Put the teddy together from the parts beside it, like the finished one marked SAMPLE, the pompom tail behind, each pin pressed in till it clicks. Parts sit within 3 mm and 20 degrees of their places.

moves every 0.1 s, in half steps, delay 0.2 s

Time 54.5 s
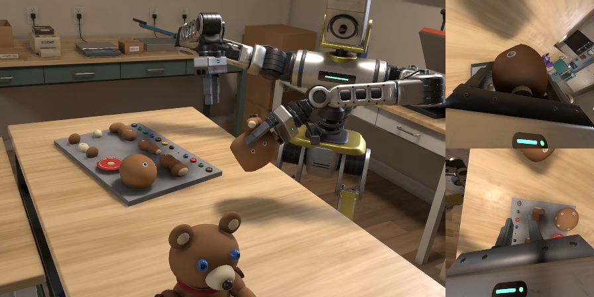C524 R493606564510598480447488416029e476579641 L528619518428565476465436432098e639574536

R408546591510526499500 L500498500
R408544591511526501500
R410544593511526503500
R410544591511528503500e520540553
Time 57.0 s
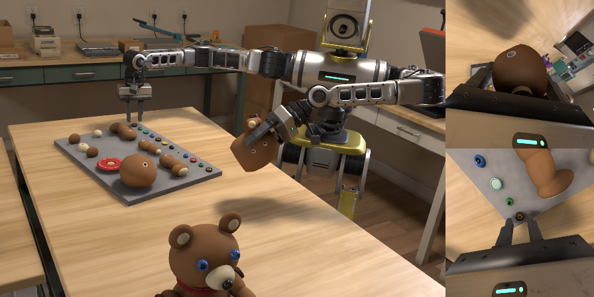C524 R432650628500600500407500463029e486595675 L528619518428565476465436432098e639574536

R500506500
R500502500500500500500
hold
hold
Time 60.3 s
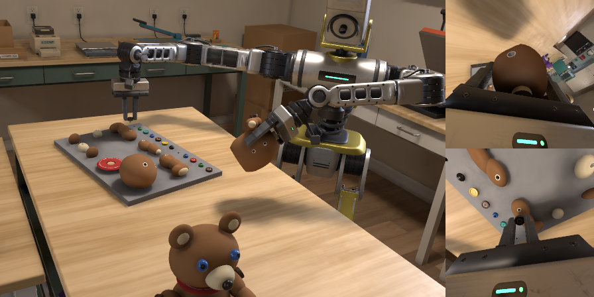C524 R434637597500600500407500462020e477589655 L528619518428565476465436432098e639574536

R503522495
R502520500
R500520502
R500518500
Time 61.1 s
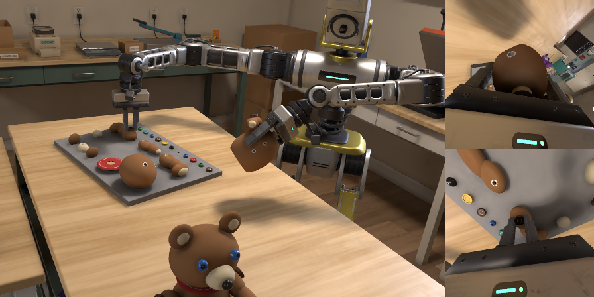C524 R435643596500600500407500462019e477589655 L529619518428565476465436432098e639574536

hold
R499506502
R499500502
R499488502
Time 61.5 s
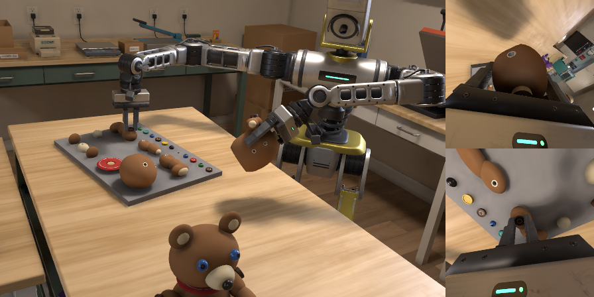C524 R435643596500600500407500462019e477589655 L528619518428565476465436432098e639574536

R500474500
R503462497500498500500
R508454492500492498500
R523448476495476495500
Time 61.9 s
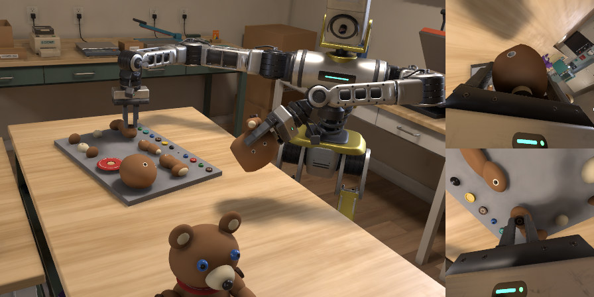C524 R435637596500600500408500461019e477589654 L528619518428565476465436432098e639574536

R541446457489458490500
R560450437484438485500
R575454423477424483500
R582458417473418484500
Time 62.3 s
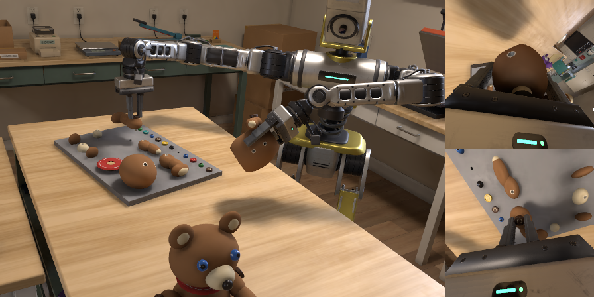C524 R443628587508599494423502436019e476587651 L528619518428565476465436432098e639574536

R584458417470418487500
R584458415465420490500e499482463
R584456415461420491500e501478463
R582454415457422494500 Le499492502
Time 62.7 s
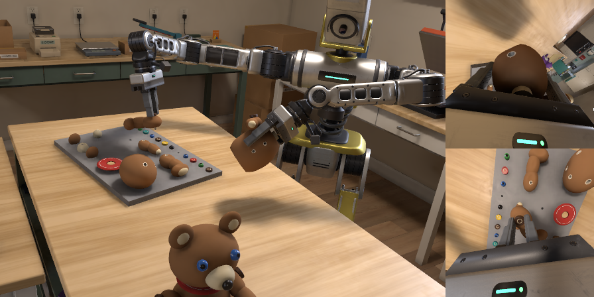C524 R463617566527594480481484403019e475585643 L528619518428565476465436432098e639574536

R582454415454424497500
R584454415451426500500
R582456417447428501500
R582456417443430504500
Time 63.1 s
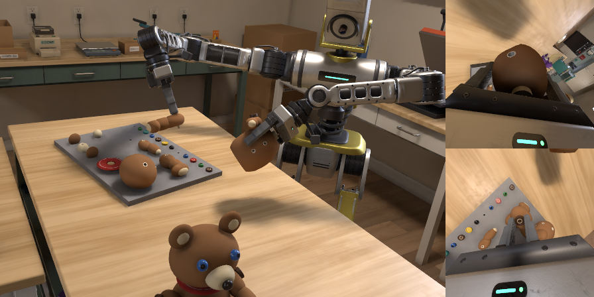C524 R481607548543585468535452419019e476581633 L528619518428565476465436432098e639573537

R580456418442434506500
R574462426446442507500
R565474438454454505500
R551492458468470504500
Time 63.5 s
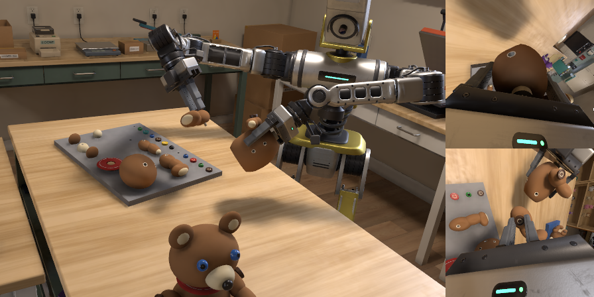C524 R496599532555574460563432462019e477580622 L528619518428565476465436432098e639573537

R537504476482484502500
R524510488
R513510495
R506506499
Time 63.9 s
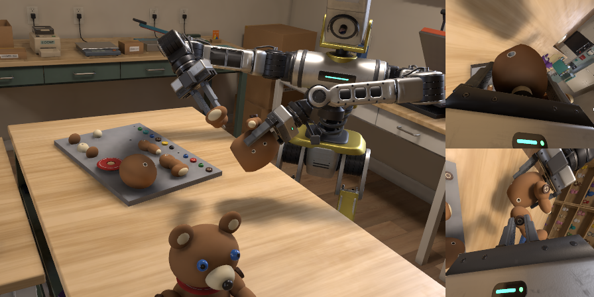C524 R505600525559568457569430483019e478582618 L528619518428565476465436432098e639573537

hold
hold
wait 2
R506506507498498500500
R515512511496498501500
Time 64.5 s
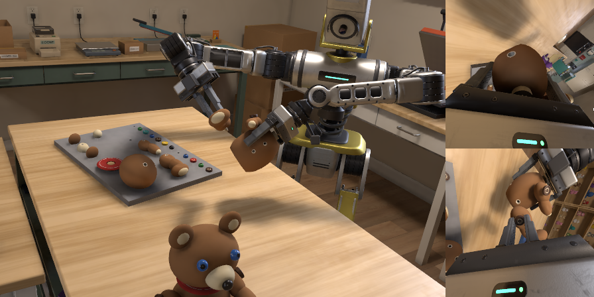C524 R505600525559568457569430483019e478582618 L528619518428565476465436432098e639573537

R519518512496498501500
R521520509498496500500
R519518501
R514514497
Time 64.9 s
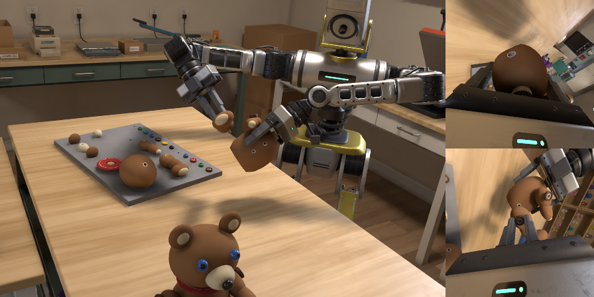C524 R509604527560568457570430486019e477584621 L528619518428565476465436432098e639573537

R513512493
R515512492 L499496502
R516514492 L493490506501502504500
R517512494 L488482509500504506500
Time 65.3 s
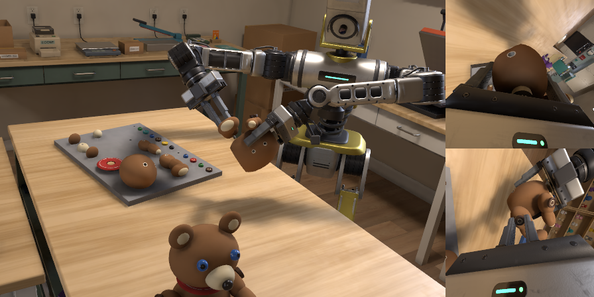C524 R512607526560568458570430486019e477584620 L528619518428565476464436432098e639573537

R517512496500500500500 L483476513501506510500
R519514495 L477474516
R519516495 L479476516
hold
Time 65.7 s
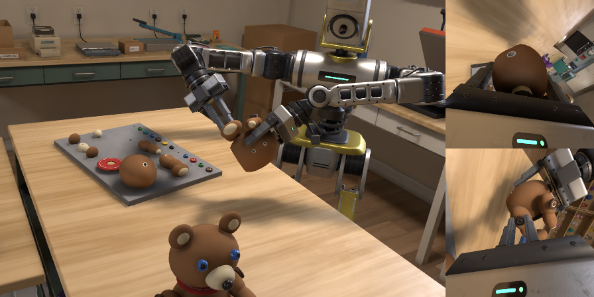C524 R512607525559568456570430486020e477585620 L528619518427565477464436432098e639574537

R518514498 L486482512500504508500
R514514499 L490488509499502504500
R512512497 L495494505499500502500
L500498500498500500500
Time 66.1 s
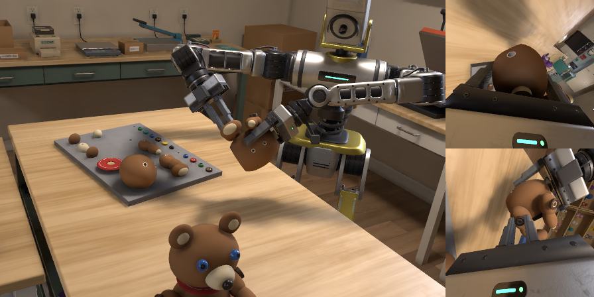C524 R512607525559568456570430486020e477585620 L528619518428565477464436432098e639573537

hold
R508506500 L497496503
hold
hold
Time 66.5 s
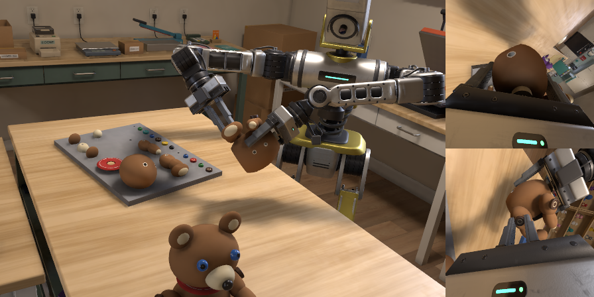C524 R513608525560567456570430486020e477585620 L529620517428566476464436432098e639573536

R506504500500498500507
hold
R501500504
R497496505
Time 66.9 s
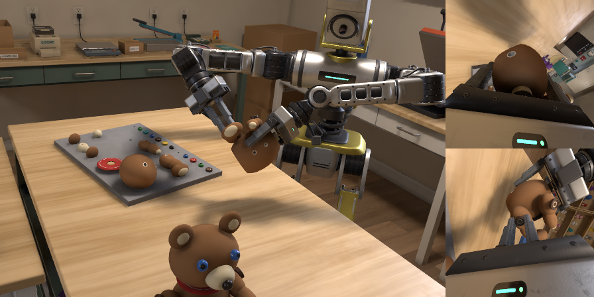C524 R513608525560567456570429487020e477585620 L529620517429566476464436432098e639573536

R495492505
R495492505e500492500
R495494505e500488500
Re500492500 L503500497
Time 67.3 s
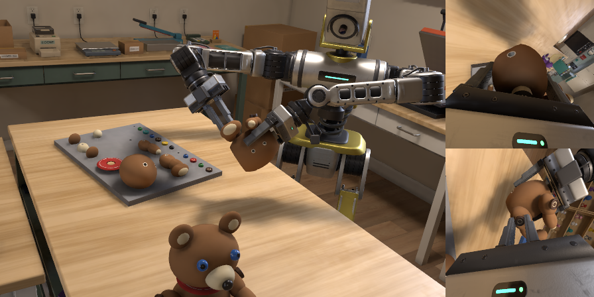C524 R512607526560567457570430487020e477584620 L528619518428565477464436432098e639573537

hold
hold
hold
R496498501500500500510
R496498501500500500509
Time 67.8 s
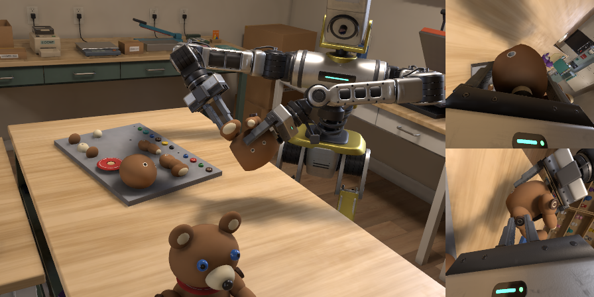C524 R512607526560567457570430487020e477584620 L528619518427565477464436432098e639573537

hold
hold
hold
hold
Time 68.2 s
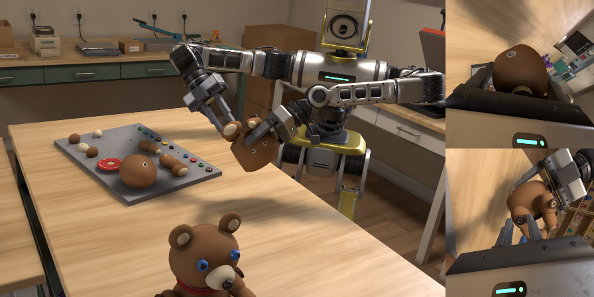C524 R512607526560567457570430487029e477584621 L528619518428565477464436432098e639573537

R497494503
R490488509500500502500
R477484522505502503500
R466490536512506507500
R457520556525514516500
R453554574538522528500
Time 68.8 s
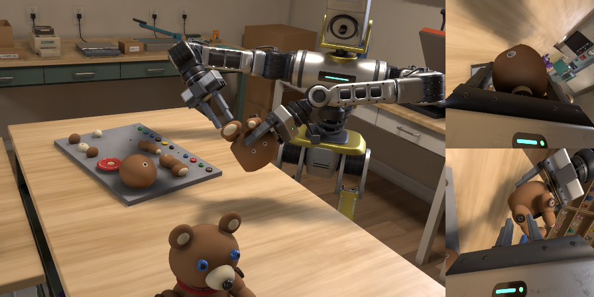C524 R508605529558570458571431484029e477583623 L528619518428565477464436432098e639573537

R450584589549532537500
R450602595554538544500
R452606595551538545500 L500498500492506500500
R456598587544536544500 L500498500481516499500
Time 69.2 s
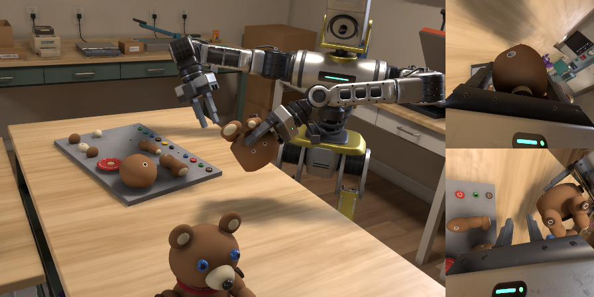C524 R498618546534590474577457452029e476583632 L528619518428565477464436432098e639573537

R467582566532528535500 L500498500467528494500
R479564540520518522500 L500498500457538492500
R491542521509510510500 L500498500448544490500
R500524506503502503500 L502498500444546490500
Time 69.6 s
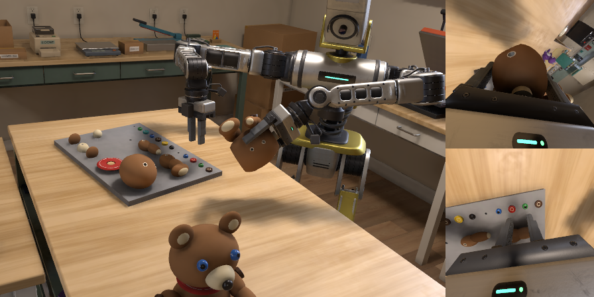C524 R490638562503600497569496428029e475586635 L528620518426563476453427451098e640573536

R500510500 L502496500440548490500e504486501
L500496500440546490500
L500498500440544490500
L500498502440544490500
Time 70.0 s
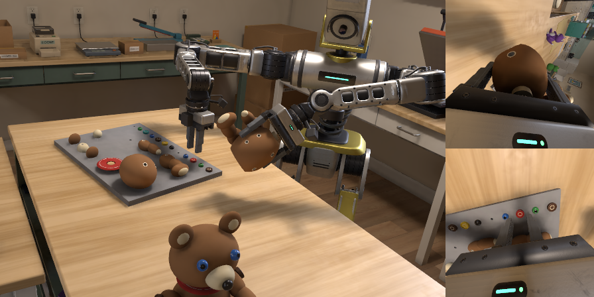C524 R489643564500600500567500426029e475586635 L528620518422559477439421505098e641571537

L500496500442542492500e500480506
L500498500447536493500
L500498502459526494500
L502498500474518496500
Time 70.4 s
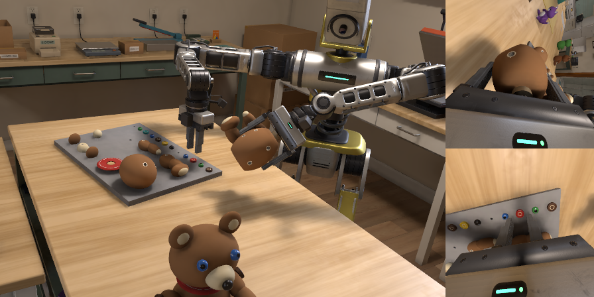C524 R489643564500600500567500426029e475586635 L528620518418553477446442561098e641568538

L502498500487510499500
hold
hold
R500514500
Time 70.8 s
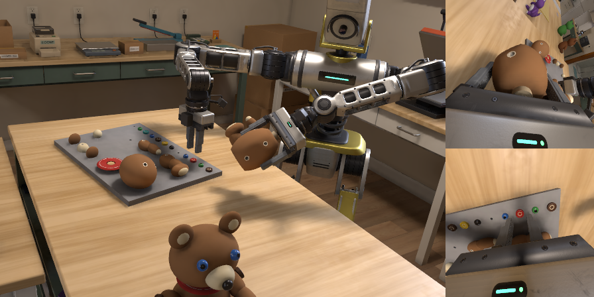C524 R489643564500600500567500426029e475586635 L528620518417552478450452572098e641567538

R500528500
R500536500 L500498500500500500500
R500536500
R500526500
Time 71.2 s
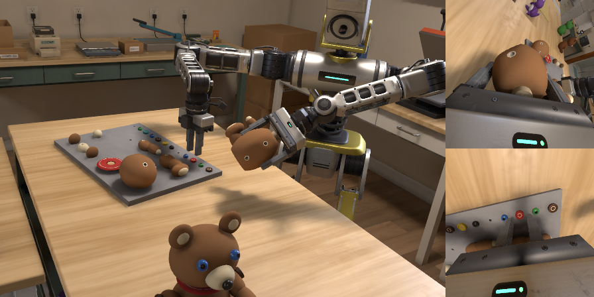C524 R489647564500600500567500426029e475587635 L528620518417552478450451572098e641567538

R500516500500502500500e503496495
hold
hold
hold
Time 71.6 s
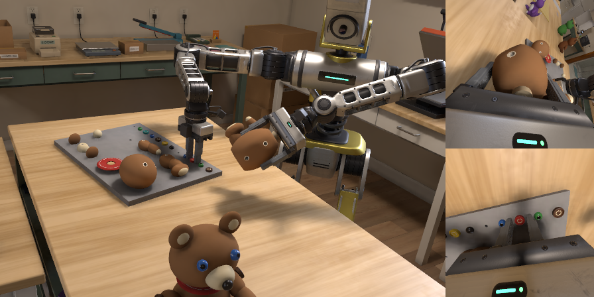C524 R489652564500600500567500425029e475587634 L528620518418552478450452572098e641567538

R500500500500500500471
hold
hold
hold
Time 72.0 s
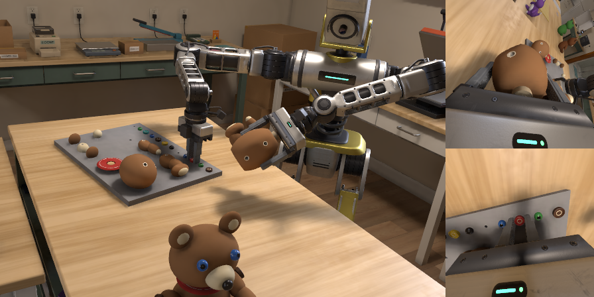C524 R489652564500600500566500425020e475587634 L528620518417552478450452572098e641567538

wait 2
R500494500
R500488500
R500478502
R502466500500498500500
R507448494498496499500
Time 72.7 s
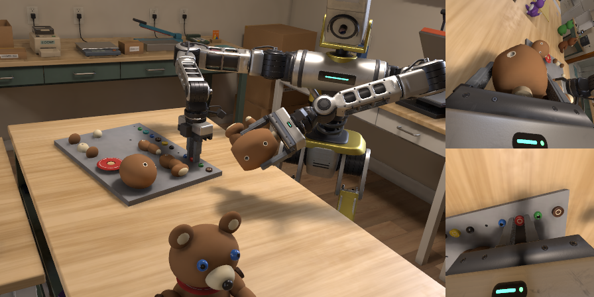C524 R489649564500600500567500425019e475587634 L528620518417552478450452572098e641567538

R515430484497492497500
R526412471492482494500
R539402457490474492500
R551398448485468489500
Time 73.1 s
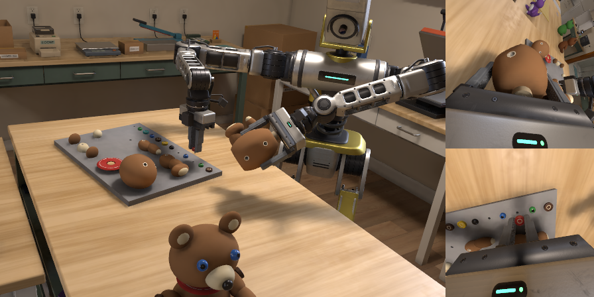C524 R491637561502600498570497429019e475584632 L528620518417552478450452572098e641567538

R559396440483464488500e511462454
R561398433479462489500
R566404428477460489500
R572412424473456490500
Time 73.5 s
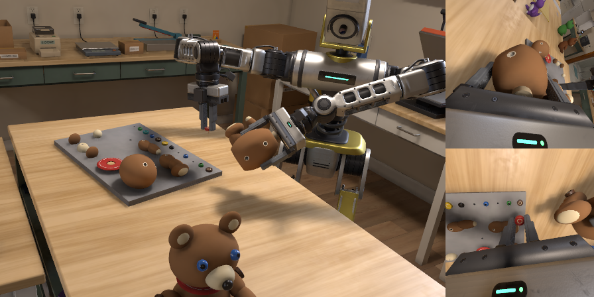C524 R504612547513598486587482453019e478577622 L528620518418552478450452572098e641567538

R575422421471454491500
R570442427471458493500
R562464435474466494500
R546490455481478497500
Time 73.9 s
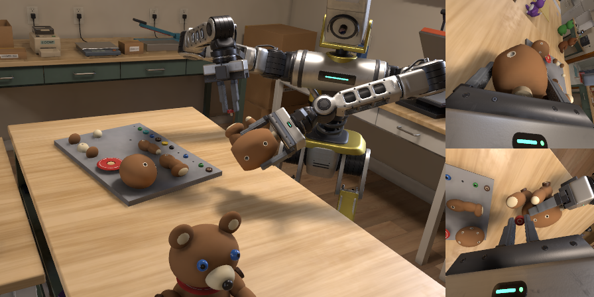C524 R518597532524594474595471485019e483572609 L528620518418552478450452572098e641567538

R530510474489488497500
R515516488
R507514494
R502508500
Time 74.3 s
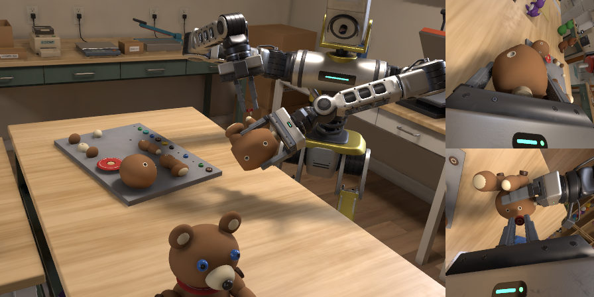C524 R526595524531589467595468502019e485573604 L528620518417552478450452572098e641567538

hold
hold
hold
hold
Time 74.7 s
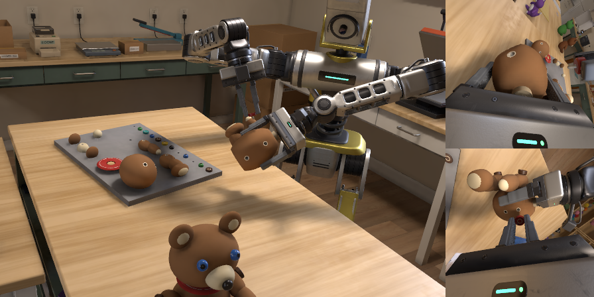C524 R527597523531589467595468502019e485573604 L528620518417552478450452572098e641567538

R502508501
R505518505e497500505
R507526504
R508524500500498500500
R508522498
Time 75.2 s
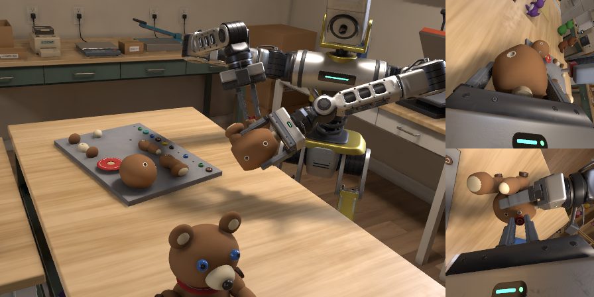C524 R528601524531589467595468502019e484574605 L528620518417552478450452572098e641567538

R507518494 L500496500
R507516494 L499494502
R507516494 L499490502
R505516497 L497488503
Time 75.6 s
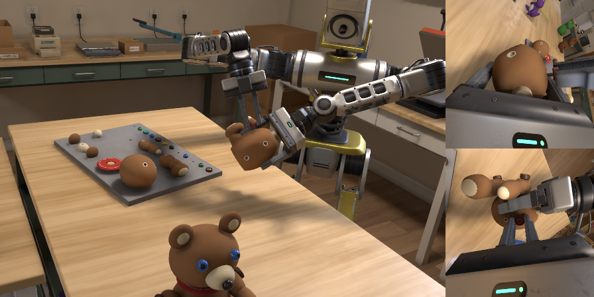C524 R529605523531589468595468503019e484575604 L528619518418552478450452572098e641567538

R505516497 L493482506
hold
hold
R502508500 L495486505
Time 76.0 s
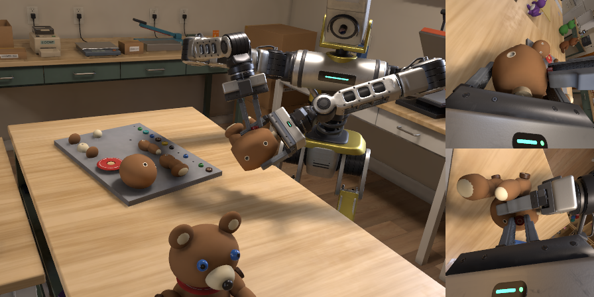C524 R530605522531589467595468503019e484576604 L528620518418553477449452571098e641566538

R500502502 L497492503
R499498504 L500496502
R497492505 L502498500
hold
hold
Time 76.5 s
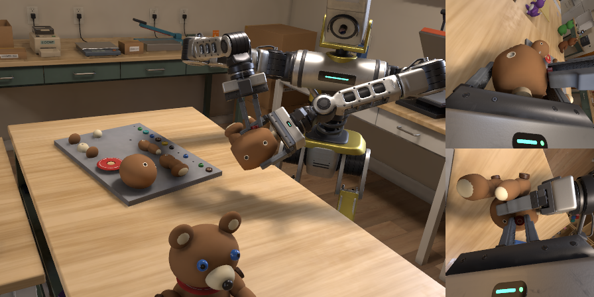C524 R529605523531589468595468503020e484576604 L528619518418552478450451572098e641566538

hold
R498496500500500500510
hold
hold
R500498502
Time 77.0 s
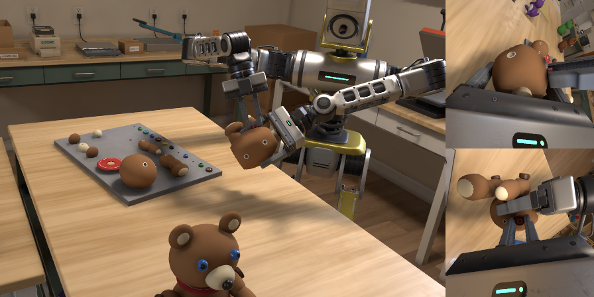C524 R529604523531589468595468503030e484575604 L528619518418552478450452572098e641567538

hold
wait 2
R499494502
R495486505
R487474514502502500500
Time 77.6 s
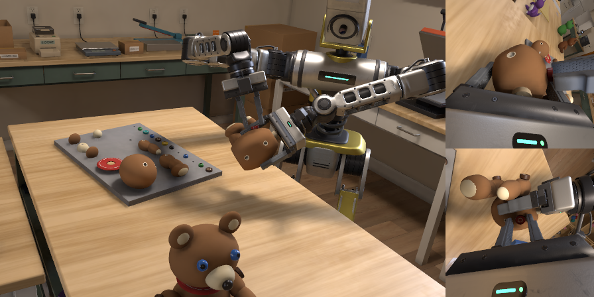C524 R529604523531589468595468503030e484575604 L528619518417552478450452572098e641567538

R477468524504506499500
R459476541507516496500
R441494560513528493500
R427518576518538491500
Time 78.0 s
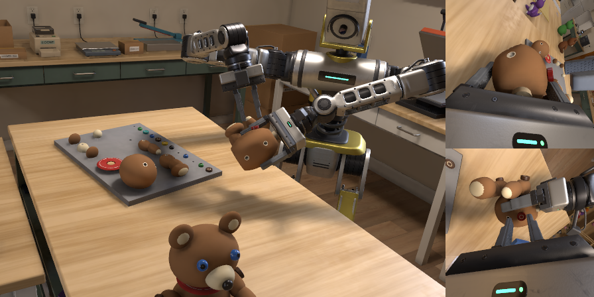C524 R525599527531590468595467499030e482574609 L528620518417552478450451572098e641567538

R419534587524546490500e471520590
R415544590526550487500e477522595
R415544590524550488500
R413544590524550490500
